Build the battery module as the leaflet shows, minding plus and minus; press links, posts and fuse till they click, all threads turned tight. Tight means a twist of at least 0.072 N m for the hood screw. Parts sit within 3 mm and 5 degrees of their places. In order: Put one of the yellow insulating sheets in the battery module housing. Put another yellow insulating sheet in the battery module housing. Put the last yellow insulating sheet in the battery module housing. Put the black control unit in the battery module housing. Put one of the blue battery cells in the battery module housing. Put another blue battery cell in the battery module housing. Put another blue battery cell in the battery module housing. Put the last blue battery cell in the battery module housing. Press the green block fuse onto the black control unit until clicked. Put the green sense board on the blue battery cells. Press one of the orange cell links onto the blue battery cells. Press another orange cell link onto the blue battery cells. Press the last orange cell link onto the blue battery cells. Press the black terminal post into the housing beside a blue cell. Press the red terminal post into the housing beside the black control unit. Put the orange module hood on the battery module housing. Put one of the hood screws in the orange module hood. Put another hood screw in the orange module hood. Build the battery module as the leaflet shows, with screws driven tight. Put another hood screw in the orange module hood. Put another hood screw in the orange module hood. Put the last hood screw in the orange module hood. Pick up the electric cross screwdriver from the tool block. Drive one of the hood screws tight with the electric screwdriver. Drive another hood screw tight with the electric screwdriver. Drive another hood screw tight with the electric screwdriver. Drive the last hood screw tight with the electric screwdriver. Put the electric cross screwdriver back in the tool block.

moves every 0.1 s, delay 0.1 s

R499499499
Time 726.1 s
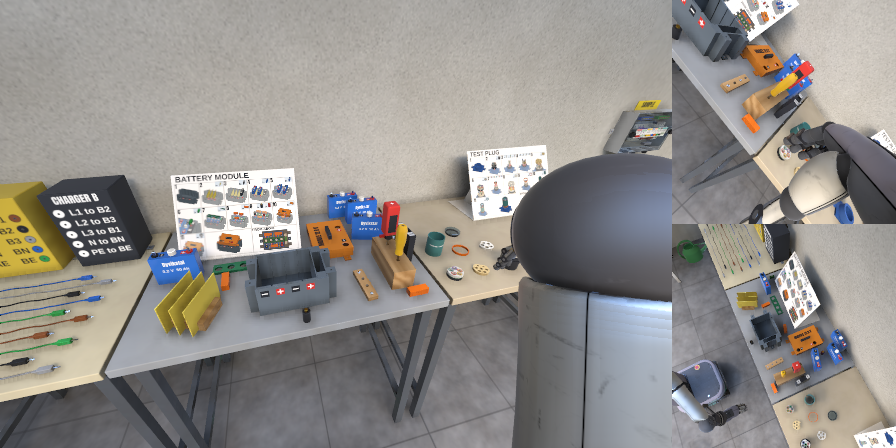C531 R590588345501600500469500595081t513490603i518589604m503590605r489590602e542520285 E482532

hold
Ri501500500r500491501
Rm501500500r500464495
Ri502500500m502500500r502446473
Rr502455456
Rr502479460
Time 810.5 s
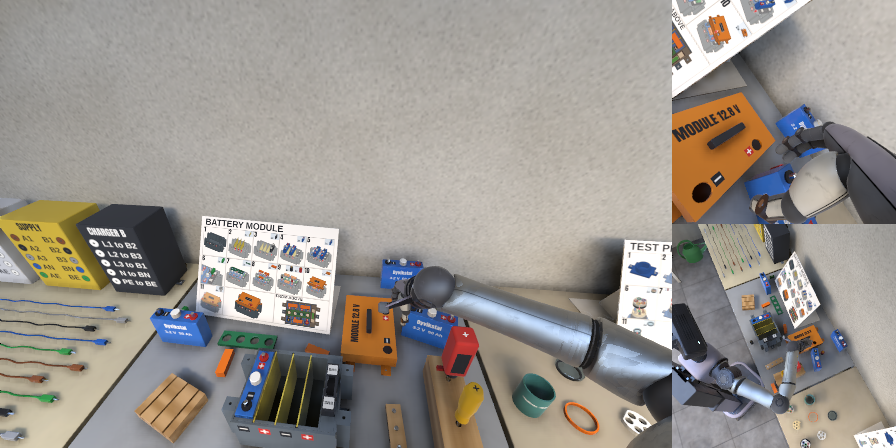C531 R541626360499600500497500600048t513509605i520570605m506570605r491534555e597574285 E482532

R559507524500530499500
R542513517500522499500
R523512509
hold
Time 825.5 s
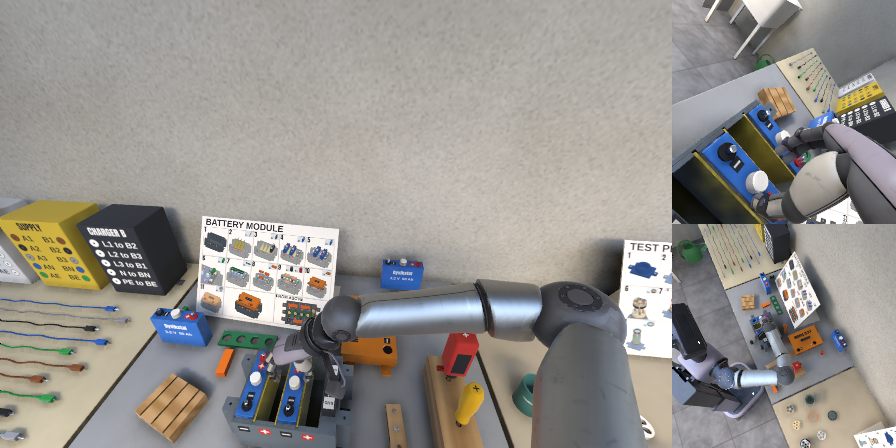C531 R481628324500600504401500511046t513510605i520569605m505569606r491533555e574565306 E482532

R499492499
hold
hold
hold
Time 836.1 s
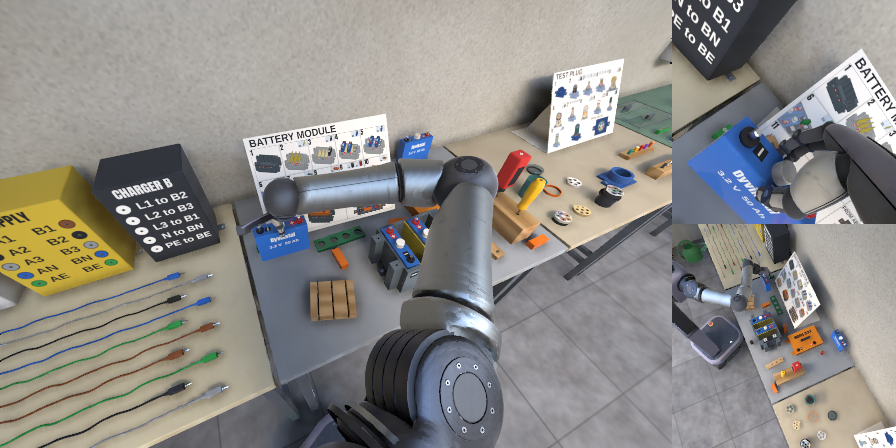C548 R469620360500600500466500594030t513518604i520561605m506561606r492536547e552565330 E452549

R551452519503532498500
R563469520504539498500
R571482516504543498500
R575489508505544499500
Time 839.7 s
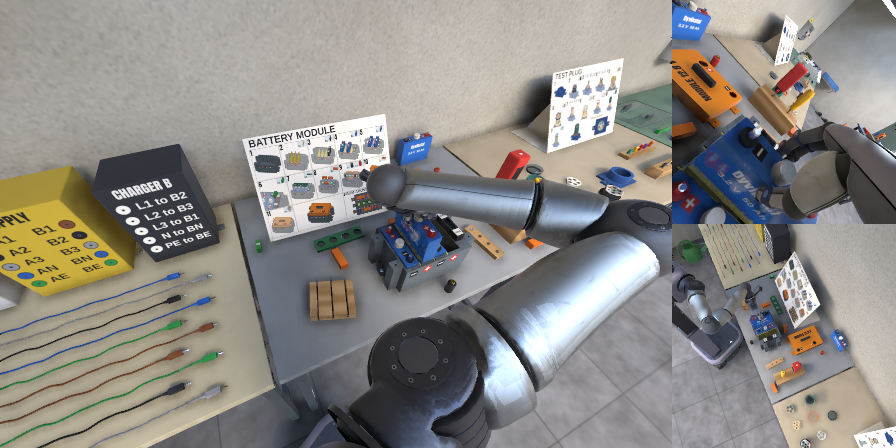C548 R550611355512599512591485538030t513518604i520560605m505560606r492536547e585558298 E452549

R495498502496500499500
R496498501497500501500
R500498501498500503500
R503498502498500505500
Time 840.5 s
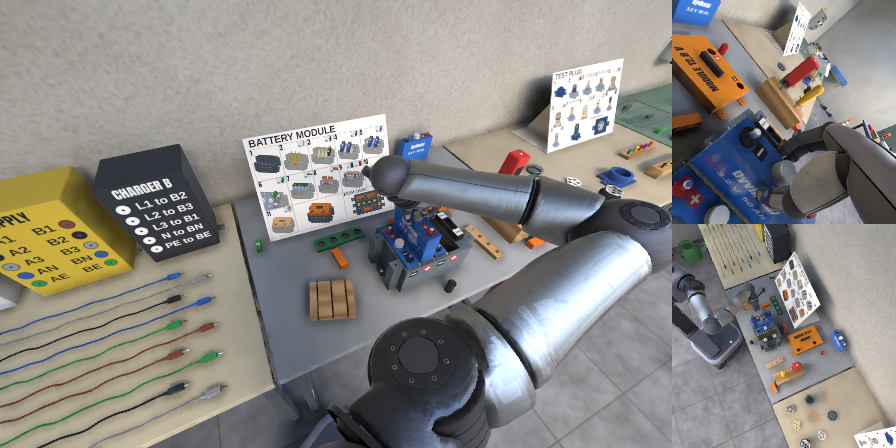C548 R551612357506600503592493539030t513518604i520560605m505560606r492536547e585559299 E452549

R503499500
hold
hold
hold
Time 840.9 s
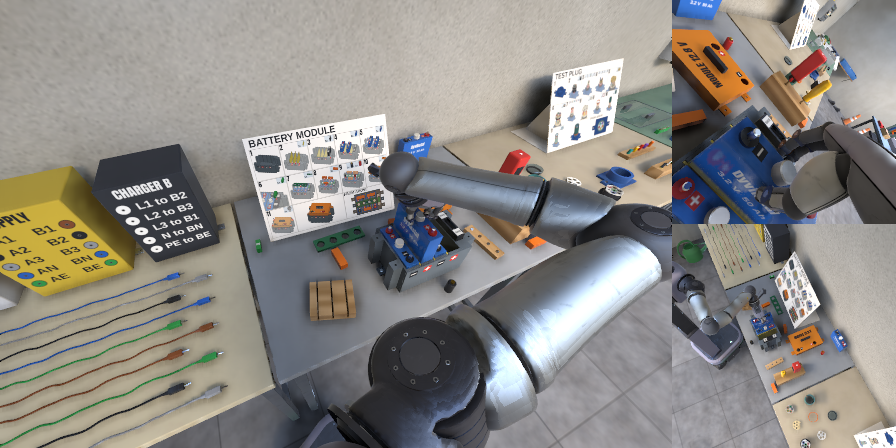C548 R552614358501600501592499539030t513518604i520560605m505560606r492536547e585559297 E452549

hold
hold
R499495499
R498495499
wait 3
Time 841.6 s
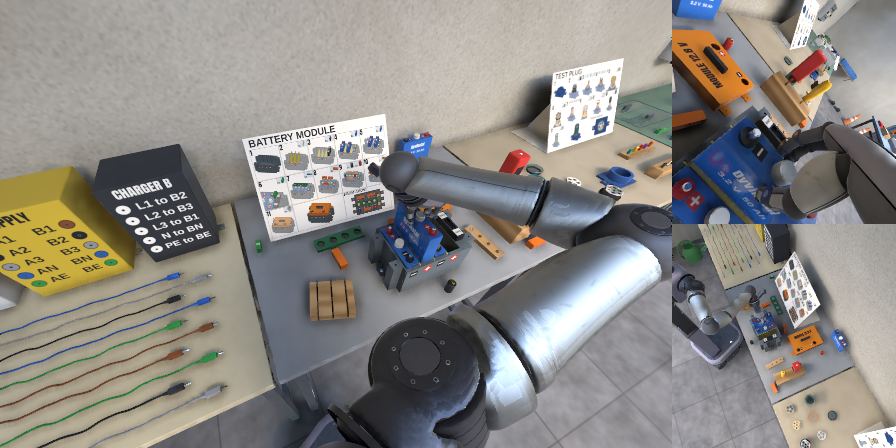C548 R552613358501600501592499539030t513518604i520560605m505560606r492536547e585559297 E452549

R499507499
R499519499499500500500
R499529499
R500533499
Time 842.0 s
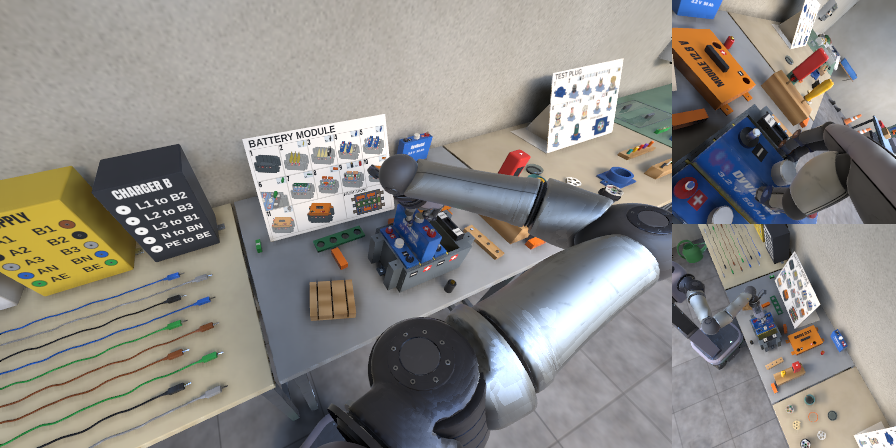C548 R552616358501600501592499539030t513518604i520560605m505560606r492536547e585559298 E452549

R500528499
R499522498
hold
R499503499
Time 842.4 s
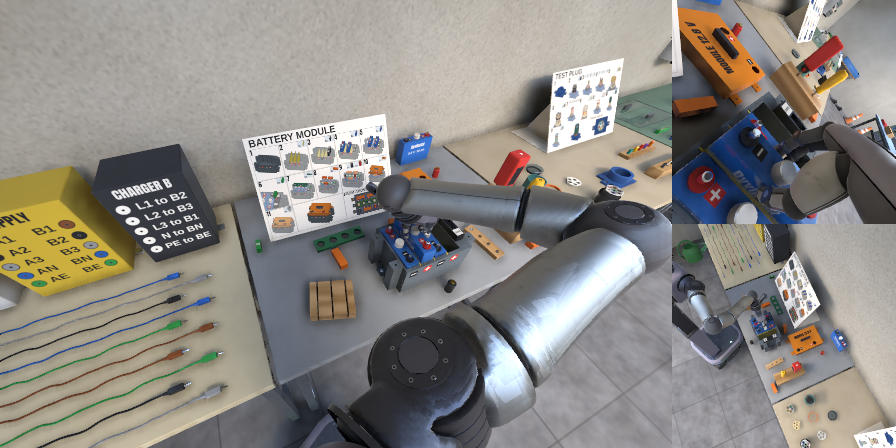C548 R552627358501600500592499539030t513518604i520560605m505560606r492536547e584560301 E452549

R499498499
hold
hold
hold
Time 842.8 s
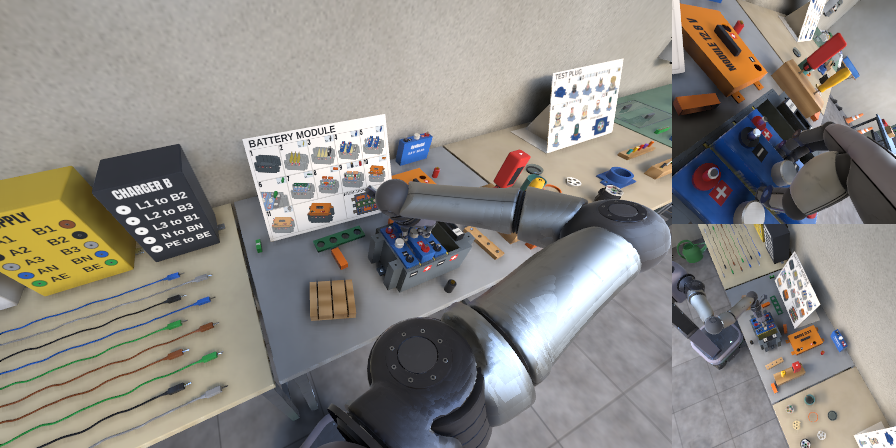C548 R552629358501600501592499539030t513518604i520560605m505560606r492536547e584561301 E452549

hold
R500497499
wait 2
Rt503528490i498485496m499486495r500501499
Rt502523493i498488497m500489496
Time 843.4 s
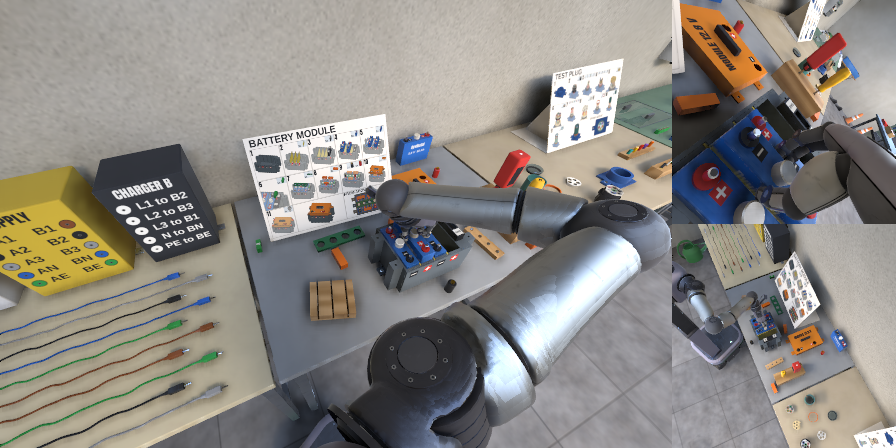C548 R552629358501600501592499539030t513518604i520560605m505560606r492536547e584561301 E452549

Rt502520495i498490498m500490497
Rt501517496i499491498m500492498
R499497500t501516496i499492498m500493498
R499500500t500511498i499494499m500495499
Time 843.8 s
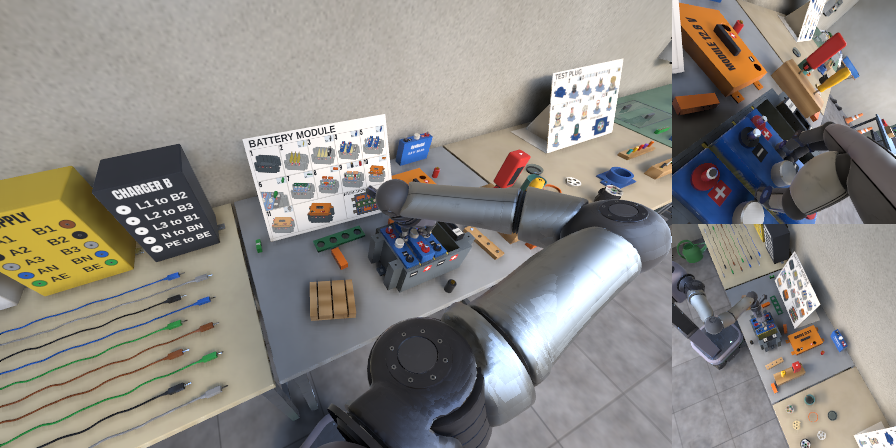C548 R552629358501600501592499539031t513517605i520561606m506560606r492537546e584561301 E452549

Rt500504499i500498499m500498499
Rt500499500i500501500m500501500
Rt500496500i500504500m500504500
Rt500491500i500507500m500507500r500498503
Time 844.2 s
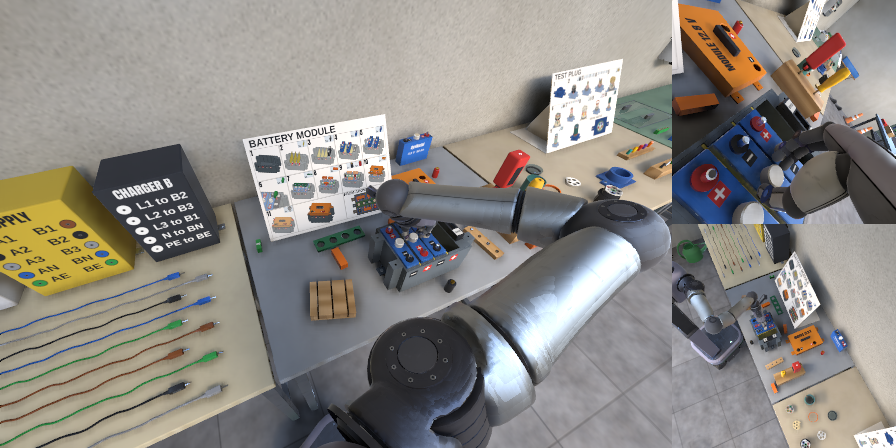C548 R552629359501600501592499539026t513520604i519559605m506559605r492537546e584561302 E452549

Rt500495500i500504500m500507500r500499504
Rm500507500r500499504
Rm500507500r500499505
Rm500507501r500499504
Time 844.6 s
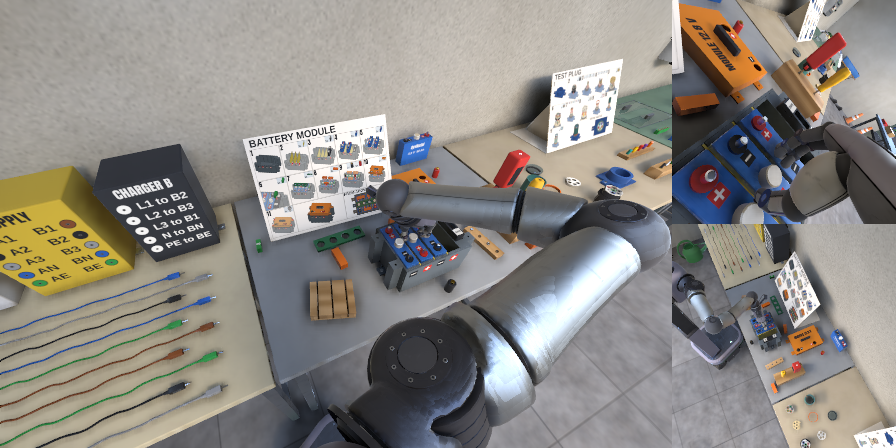C548 R552629359501600501592499539035t513516604i520565605m505562605r492535550e584561302 E452549

Rt499496501r500499504
hold
Rm500507501
Rt498495500r500500501
Rm500507502
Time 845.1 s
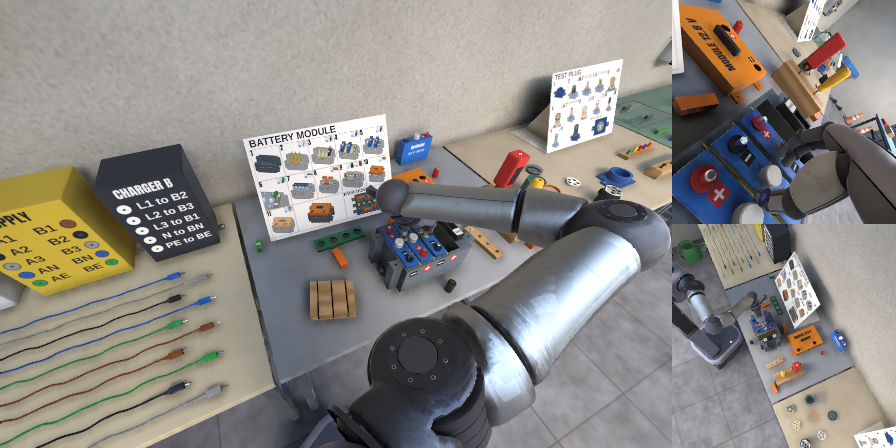C548 R552629359501600501592499539036t513516605i520565605m505564604r492534555e584561302 E452549

Rt498494500
R499492499m501508502
R499479499t498493500
R499458500t498492500i500501500m501508501e504493490
R499438500t499495500m500501500e504490488
R499426499t501500500i500502500m500497499e504493489
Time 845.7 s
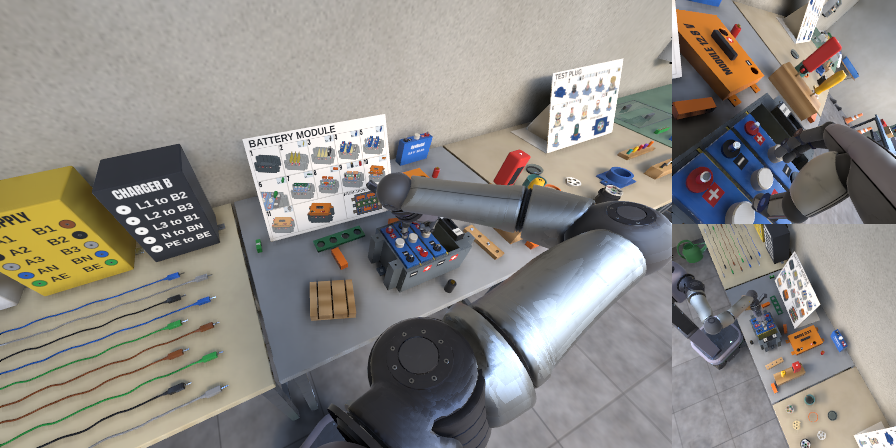C548 R552623358501600501592499539045t511510605i520565605m506571606r492534556e585560300 E452549

R499422499499500501500t501503500m500495499e502491492
R500430499t501505500i500499500m500498499e499487495
R500444499t501501500i500501500e496480496
R499463499t501501500m500499500e496482497
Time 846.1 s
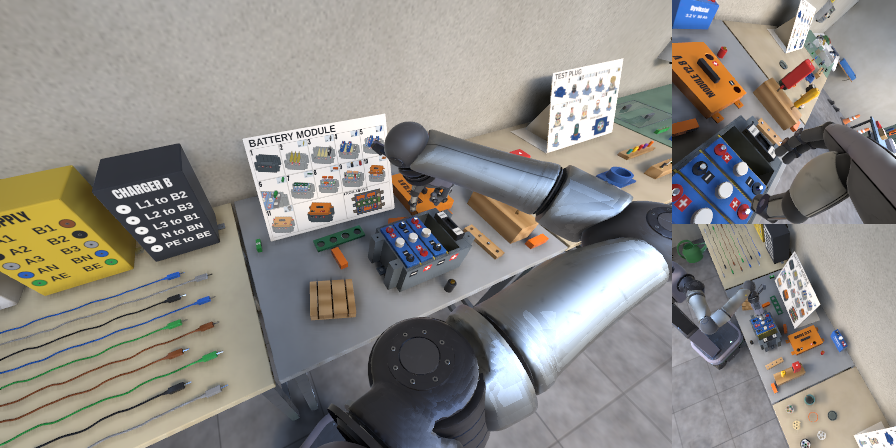C548 R552598359500600500592500539044t512511605i520566605m506568605r492534556e586556297 E452549

hold
hold
R499498500
hold
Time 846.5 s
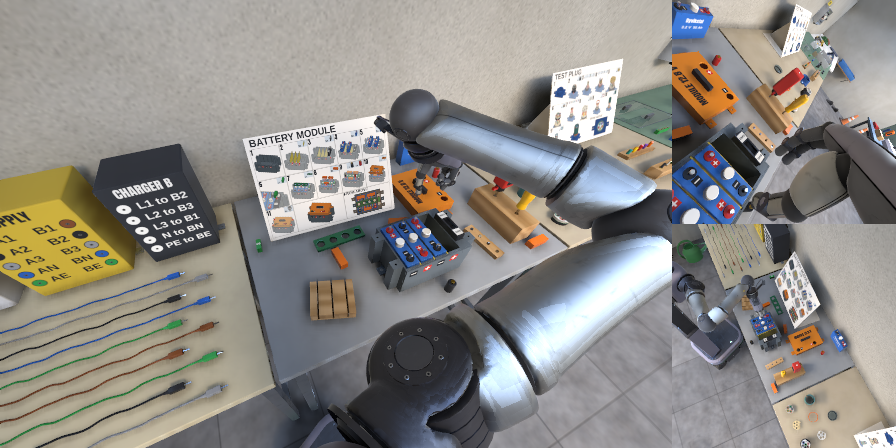C548 R552589358500600500592500539043t513512605i520567605m506567605r492534556e585552296 E452549

hold
B500499500
B499495500
B497486500
B495475500
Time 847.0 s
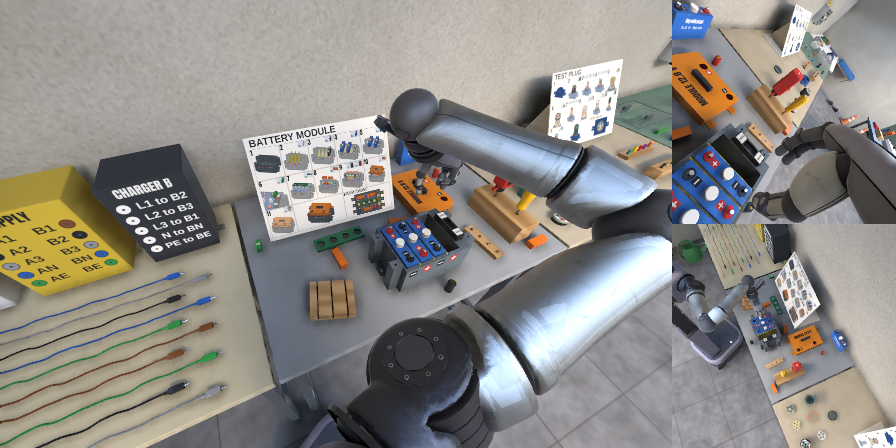C548 R553589359500600500592500539043t513512605i520567605m506567605r492534556e585552296 E452549

B493464500
B491455500
B490447500
B489441500
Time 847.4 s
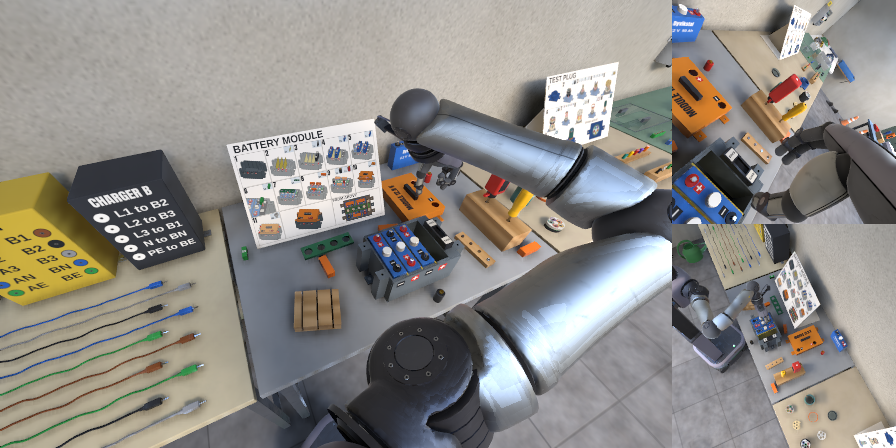C548 R553589359500600500592500539043t513512605i520567605m506567605r492534556e585552297 E452549

B487436500
B486433499
B486431499
B487431500
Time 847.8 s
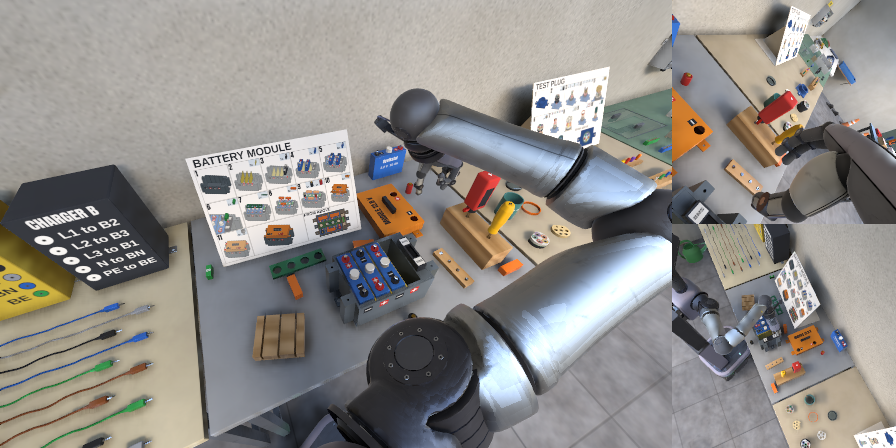C548 R553589359500600500592500539043t513512605i520567605m506567605r492534556e585552296 E452549

B487432500
B487436500
B488441500
B489447500
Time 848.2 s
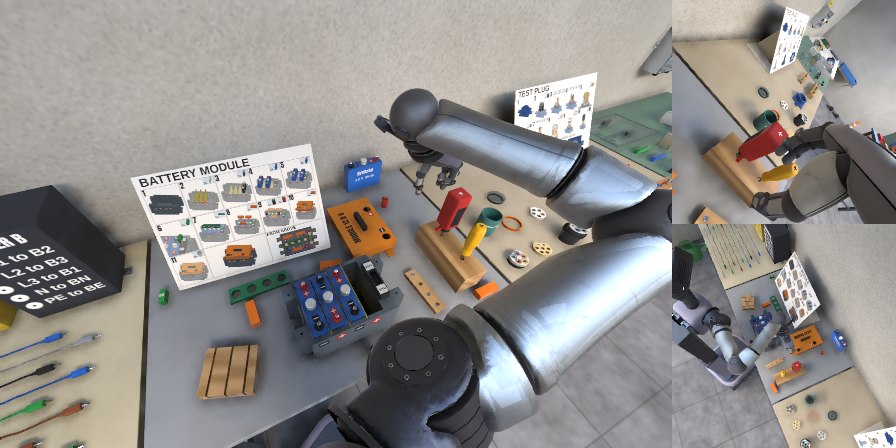C548 R552589358500600500592500539043t513512605i520567605m506567605r492534556e584552296 E452549

B491454500
B493463500
B495473500
B497483500
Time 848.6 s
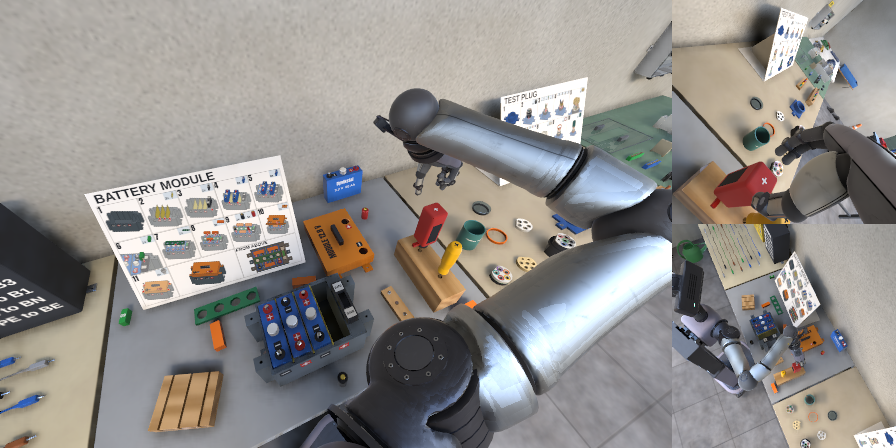C548 R552589358500600500592501539043t513512605i520567605m506567605r492534556e584552296 E452549

hold
hold
hold
hold
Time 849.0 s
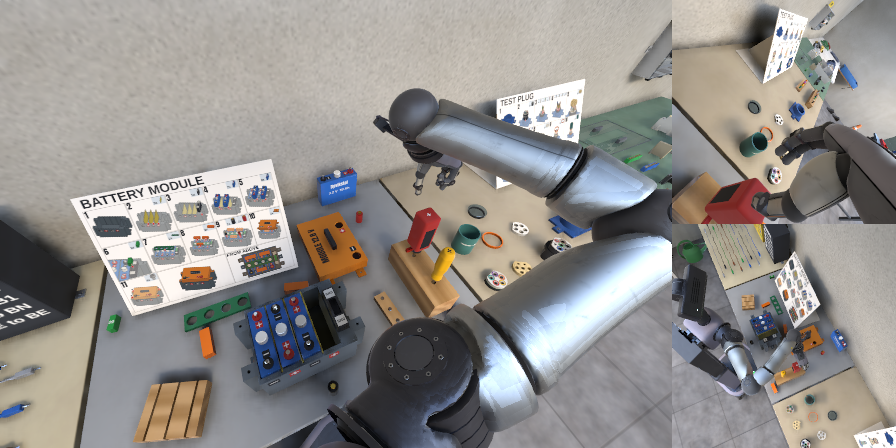C548 R552589358500600500592500539043t513512605i520567605m506567605r492534556e584552296 E452549

hold
hold
hold
hold
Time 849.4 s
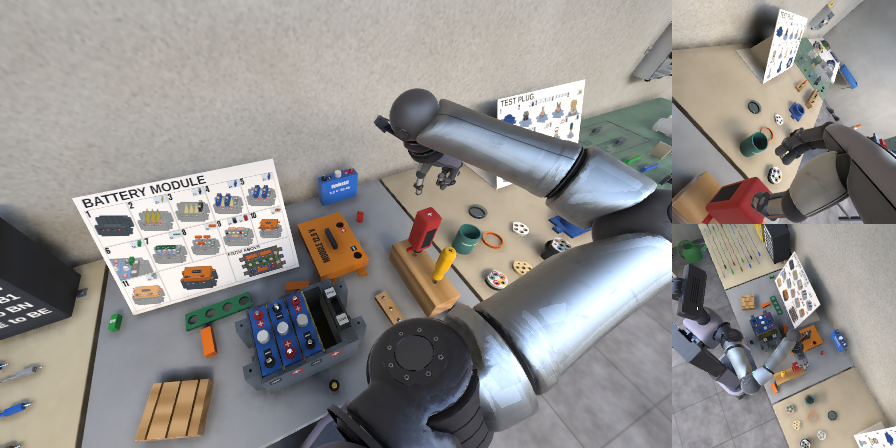C548 R552589358500600500592500539043t513512605i520567605m506567605r492534556e584552296 E452549

R491504509501494499500
R484510520502486499500
R473518536503476498500
R465523547505469497500
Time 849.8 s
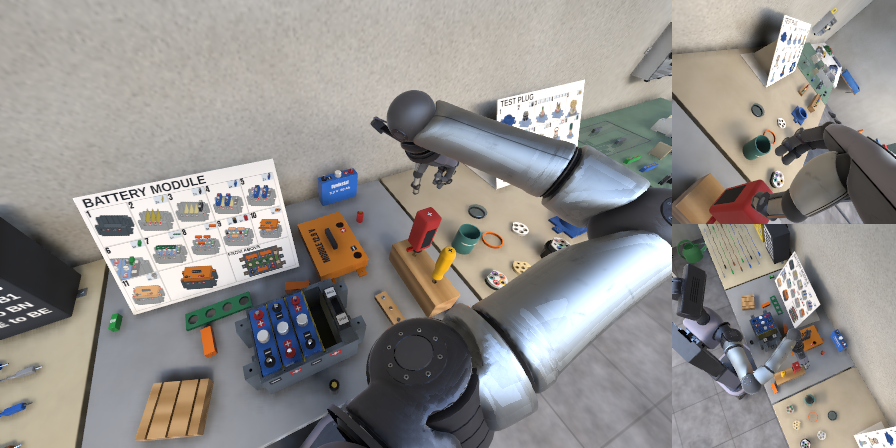C548 R551590361500600500590499544043t513512605i520567605m506567605r492534556e584553298 E452549

R459526554505464496500
R456528557506461495500
R455529558505460494500e482531532
R455529559506460493500e480534531
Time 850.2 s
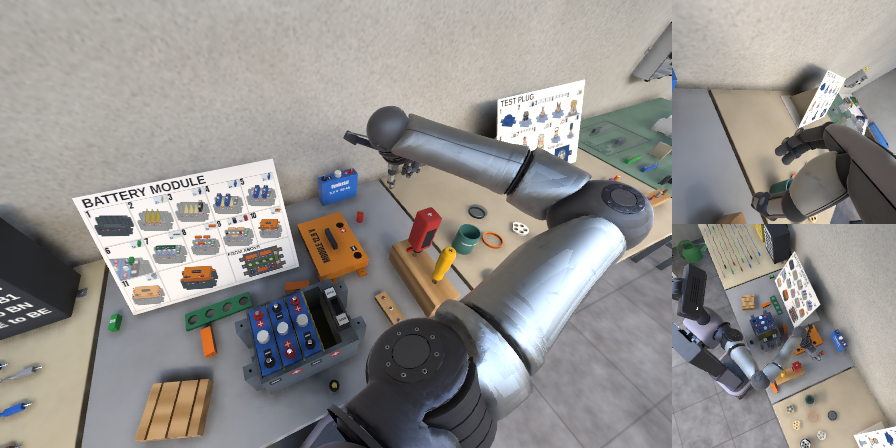C548 R541597376503600505571495571043t513512605i520567605m506567605r492534556e579558308 E452549

R454528559505460493500e475532531
R455528559505460492500
R455528559504460491500
R456528559504460491500
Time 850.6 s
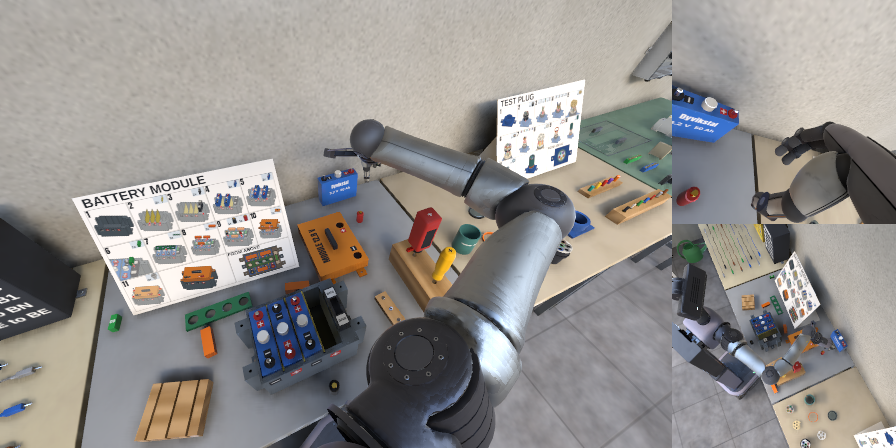C548 R524609398507599512525486596043t513512605i520567605m506567605r492534556e571569318 E452549

R457527557504462490500
R461525552504465491500
R468520542504472492500
R477514530503479494500
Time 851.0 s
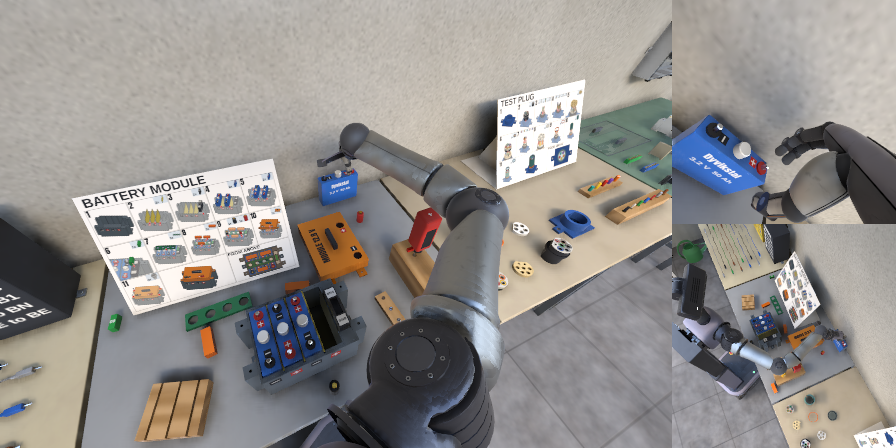C548 R510618417511598519480483597043t513512605i520567605m506567605r492534556e558579327 E452549

R486506517
R494502507
R498499501501498500500m500501500
Rm500503500
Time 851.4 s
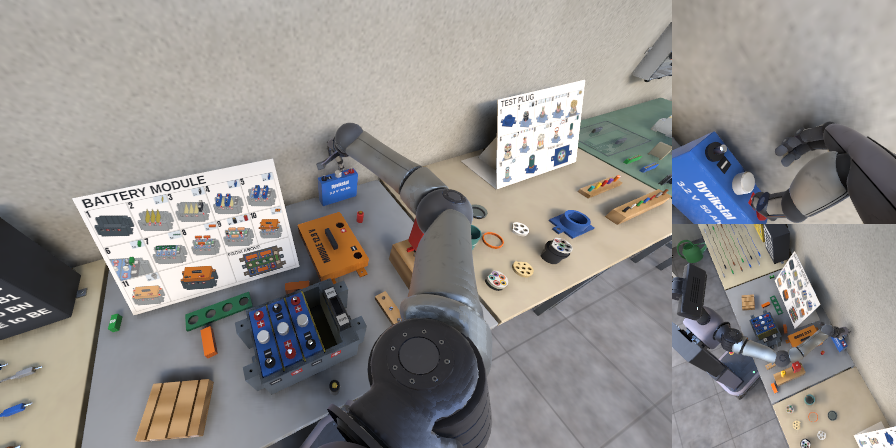C548 R505622426513596523462483591042t513512605i520567605m505565605r492534556e549582331 E452549

Rm500504500
hold
R499505500m500505500
R499515498499499500500
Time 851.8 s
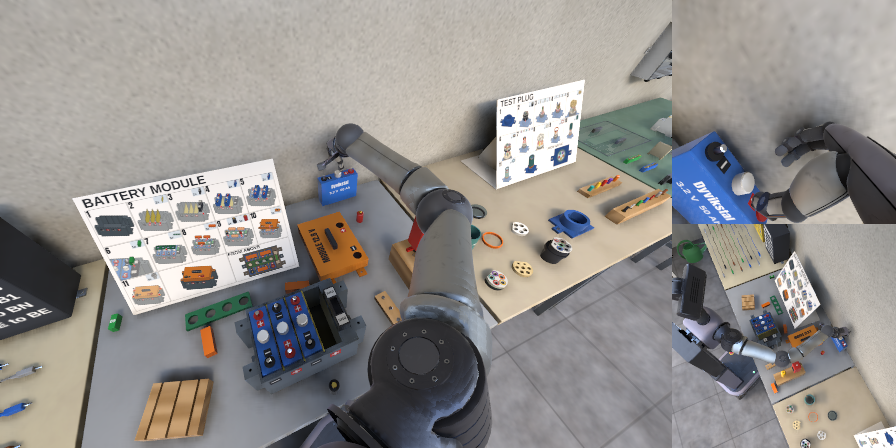C548 R505622426512596524461482590041t513512605i520567605m505564605r492534556e549582331 E452549

R499526498m500506500
R499532499
R499532499m501503499
R499529500
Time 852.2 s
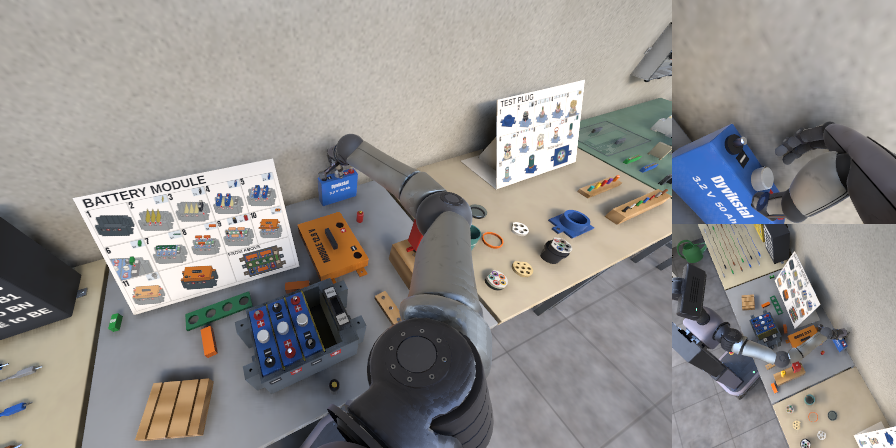C548 R505630426512596524460482590043t513512605i520567605m505568605r492534556e549584331 E452549

R499523500499500499500
R499514500
Rm500501500
hold
